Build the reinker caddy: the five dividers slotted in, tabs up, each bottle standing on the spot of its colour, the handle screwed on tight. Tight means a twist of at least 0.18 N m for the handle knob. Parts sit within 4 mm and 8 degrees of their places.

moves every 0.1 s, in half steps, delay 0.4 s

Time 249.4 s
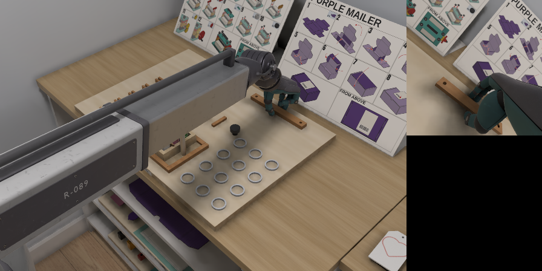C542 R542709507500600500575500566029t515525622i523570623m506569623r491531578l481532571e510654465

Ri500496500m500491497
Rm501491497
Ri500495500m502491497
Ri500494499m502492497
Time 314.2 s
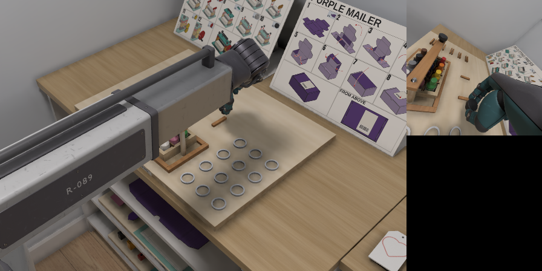C542 R503685481500600501469499595019t515531621i523565623m507565623r492529564l483531557e499633436

R474492484499462502500t503528487i498485495m499484493
R475492482499462502500t503531485i498484495m499483492
R475492482499460502500t504534483i497482494m499481491
R474492484499460502500t504535482i497481494m500480491
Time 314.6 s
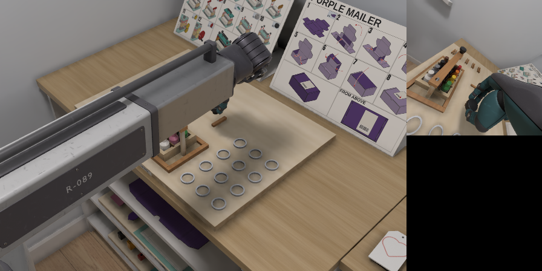C542 R498682478500600501443499582019t515531621i523565623m506565623r492529564l483531557e501631436

R472492483499462502500
R472492483499462502500
R475492482499462502500t504534483i498482494m498481491
R475492482500460500500t505531485i498484495m498482492
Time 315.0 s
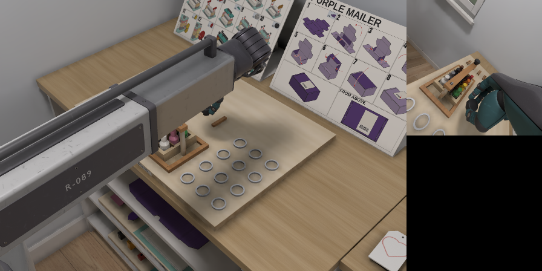C542 R492681474500600501422499563018t515531621i524564622m505565623r492529564l483531557e501630439

R475494482500460500500t505529487i497486496m498483493
R474494484499462502500t505527488i497487496m499484493
R474492484499462502500t504526489i497488497m499485494
R477494483499466502500t504525490m499486494
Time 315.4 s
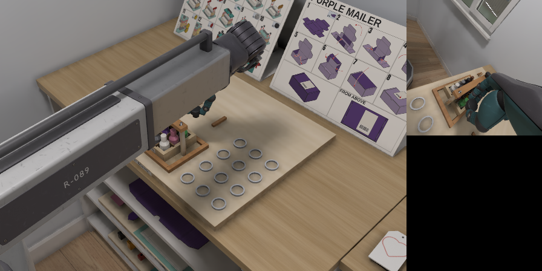C542 R486679470499600501408499539019t513531621i525564622m507565623r492529564l483531557e499628442

R480498486497472501500
R488500491498484499500t503524490
Rt503523490
hold
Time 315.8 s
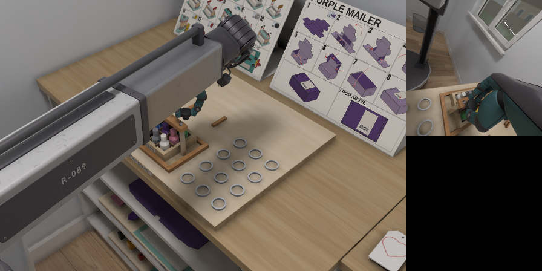C542 R480678467499600501401498511019t514531621i524565623m506565623r492529564l483531557e495627446

Rt503528487i498484495m500484493
R503500499t503531485i498482494m500482492
R503502497
R505504498t504532484m500482491
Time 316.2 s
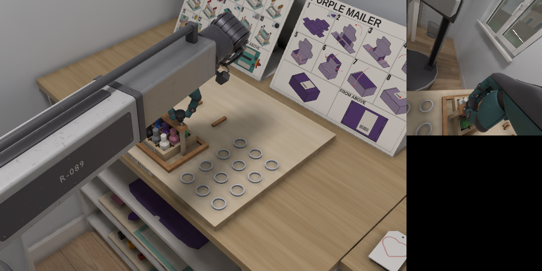C542 R477678466499600500400499501019t515531621i523565623m505565623r492529564l483531557e492627448

R505506498499504502500
R503506499499510502500
R501506498500520500500
R501506498500528500500t504530485i497484495m500483492
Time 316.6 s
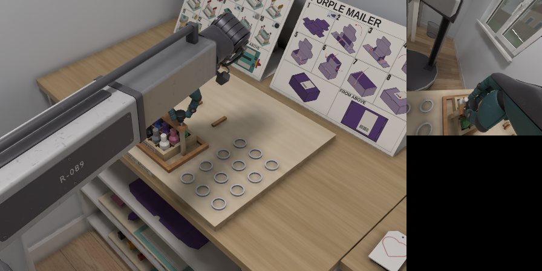C542 R478678465499600500400499501018t514531621i524564622m505565623r492529564l483531557e492627448

R501506496500534500500t504529487i497485496m500484493
R503506499500534500500t503528487
R503502499502522501500t503527488
R503502499t503526489i498486496m500486494
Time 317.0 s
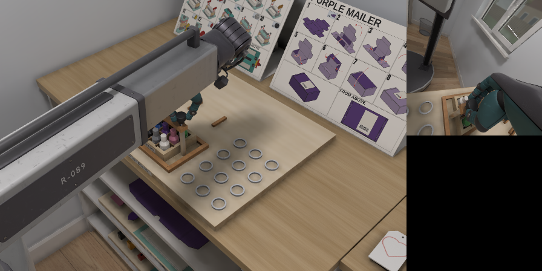C542 R478679465498600499401498512018t515531621i524564622m505564623r492529564l483531557e493628446

Rt502524490i498487496
Rt502523491m500487495
R503502499500504500500t502522491i499488497m500488495
R503502499500516500500t502524490i498487496m500486494
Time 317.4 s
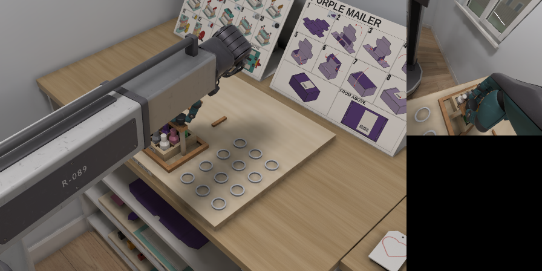C542 R478680465498600500405498530019t515531621i523565623m506565623r492529564l483531557e492629440

R503502499500534500500t504530486i498483495m500483493
R503502499498566499500t504533484i497482494m499481491
R503502499498594499500t505534483i497481494
R503502499498610499500
R503502499499612497500
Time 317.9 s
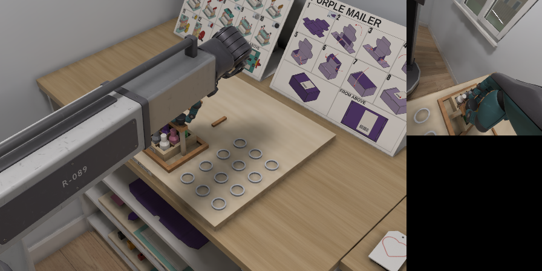C542 R478680465498600500406498535019t514531621i524564623m506565623r492529564l483531557e492629439

R504502500499612497500
R505502498499612497500t504531484i497483494m500483492
R505502498499610497500t503530486i497484495m500484493
R505502498499608497500t502527488m500485494
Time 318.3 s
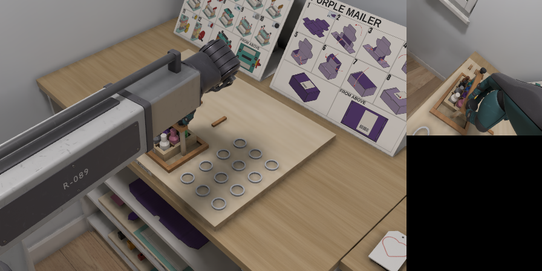C542 R477680465498600499443499582018t514531621i524564623m505564623r492529564l483531557e483629425

R503502497499608497500i498484495
R503502497499608497500t501526488m501486494
R505502498497610497500t501526489i498485496
R505502498496610499500
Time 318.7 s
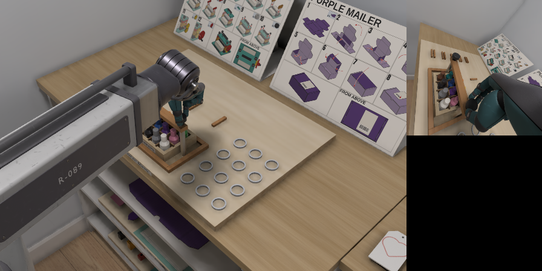C542 R477680465498600499520501598019t515531621i523565623m505564622r492529564l483531557e464628416

R505502498496612499500
R505502498496614499500m499487495
R503502497496614499500
R503502497496616500500t502526489i498488496m499488495
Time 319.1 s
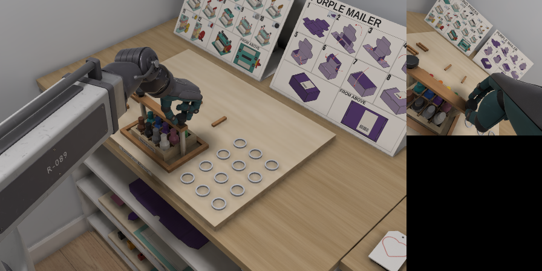C542 R477680465498600500583502556019t515530621i524564622m507564623r492529564l483531557e449628423

R503502497494614500500
R503502497494610500500
R503502497496598500500t503529487i498487496m498487495
R503500497497580501500t505535483i497484495m498484493
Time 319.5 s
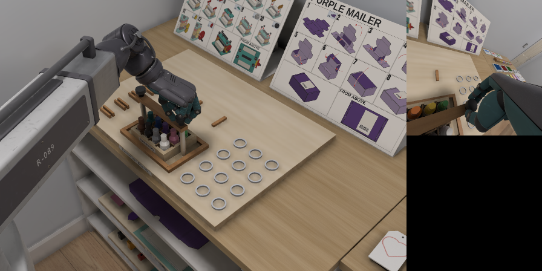C542 R478680466498600501598502478019t515530622i524564623m507564622r492529564l483531557e444628443

R503500497497550501500t506537481i497483494m499482492
hold
Rt506535482m499483492
Rt506534483i497485495m498484493
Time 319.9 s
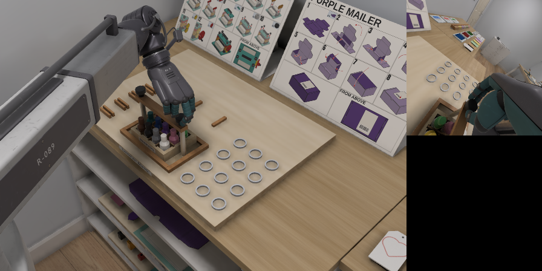C542 R478680466499600501554501416019t514529622i524563622m507564622r492529564l483531557e453629462

Rt505529487i498487496m498487494
R501502496501498498500t502512496i499495499m500494498
R499502497503492497500t500499500i501500500m501500500r500500501
R499502497503478497500i500501500m501501500r499500500
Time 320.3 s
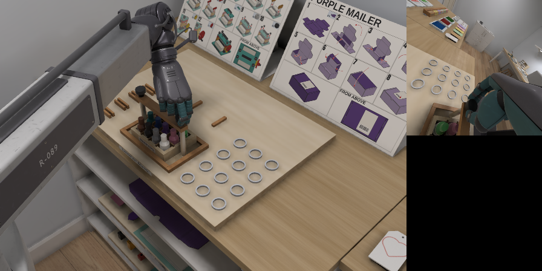C542 R478680466499600500535501406019t513530622i524563622m507564623r492529564l483531557e457629466

R501502498501462498500m501501500r500500499
R503502499499434497500t499500500i499501500m500501500r500500499
R503500499499410497500t499499500i500502500m500502500
R501498498499398497500t500494499i500507500m500506499r500500503l500500502
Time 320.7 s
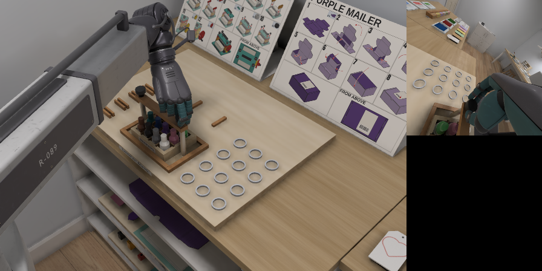C542 R478680465500600502539502408022t514528622i525564622m507565623r492528565l483531557e456629465

R501498498499394497500t501493499i500509500m499506499r500500505l500500504
R501498498501394498500t501496500m499504500r499502509l500500509
R503498499501394498500t501500501i500503501l500500505
R503498499501392498500i500499501r500501505l500501507
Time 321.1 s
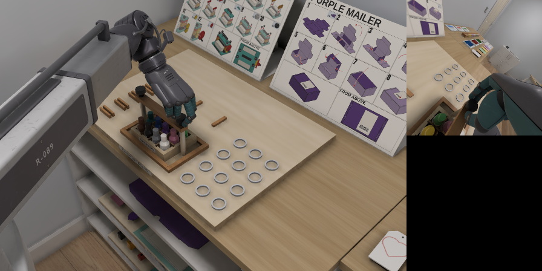C542 R478681466501600502579500439026t513526622i524566622m508567623r492528565l483531557e448629456

R503500499501394498500t501502500r500501503l500501506
R501500496501394498500i500498500r500501503l500501502
R503498497503394499500r499501502l500501502
R503498497503392499500l500501502
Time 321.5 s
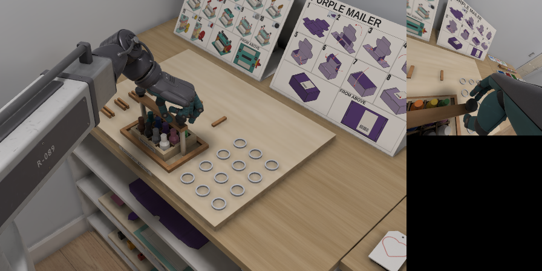C542 R478681466501600501599499511037t514521622i524574623m507572623r492530574l483531564e443629436

R504498500503394499500r500500501
R504498500501394498500
R504498500501392498500l500500502
R504498500502392501500
